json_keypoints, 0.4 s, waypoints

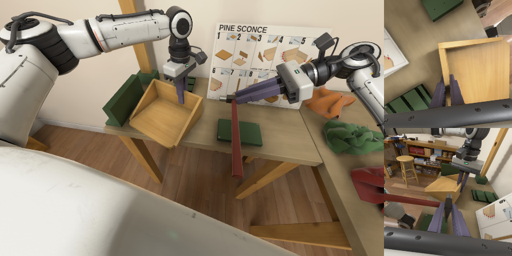R 515 -5 141, -18 85 -50, 98 21 -1, 21. L 534 211 56, 0 1 -100, -98 21 0, 10. Base. Head 20 52. Camera 141 26 413, 58 21 -79, 34 -94 0
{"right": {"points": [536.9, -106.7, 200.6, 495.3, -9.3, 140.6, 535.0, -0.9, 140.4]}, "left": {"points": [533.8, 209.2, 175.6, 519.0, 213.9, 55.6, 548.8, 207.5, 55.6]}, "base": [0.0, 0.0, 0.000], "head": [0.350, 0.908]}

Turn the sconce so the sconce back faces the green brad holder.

{"right": {"points": [588.7, -145.2, 251.5, 559.6, -44.8, 191.8, 579.2, -41.2, 191.6]}, "left": {"points": [507.4, 172.2, 175.6, 499.7, 178.6, 55.6, 515.1, 165.9, 55.6]}, "base": [0.0, 0.4, 0.001], "head": [0.348, 0.908]}
